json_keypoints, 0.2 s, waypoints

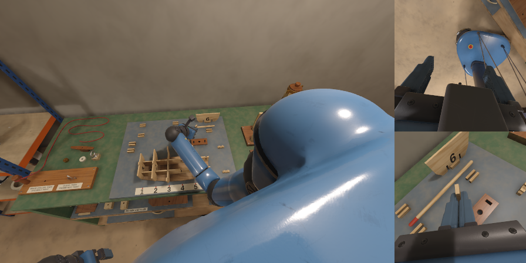R 531 -373 1005, 23 -72 -65, -95 -30 0, 5. L 271 281 985, 0 0 -100, 0 -100 0, 94. Base. Head -38 53. Camera 89 -46 1713, 47 -37 -80, -62 -79 0
{"right": {"points": [503.5, -286.0, 1083.2, 542.7, -368.8, 1004.6, 518.4, -376.5, 1004.7]}, "left": {"points": [270.8, 280.6, 1105.0, 270.8, 223.6, 985.0, 270.8, 337.6, 985.0]}, "base": [0.0, 0.0, 0.000], "head": [-0.663, 0.924]}

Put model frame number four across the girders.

{"right": {"points": [468.0, -236.7, 1097.6, 528.9, -307.1, 1021.3, 512.4, -318.4, 1021.1]}, "left": {"points": [270.8, 280.4, 1105.5, 270.9, 223.4, 985.5, 270.9, 337.4, 985.5]}, "base": [0.2, 0.2, 0.000]}
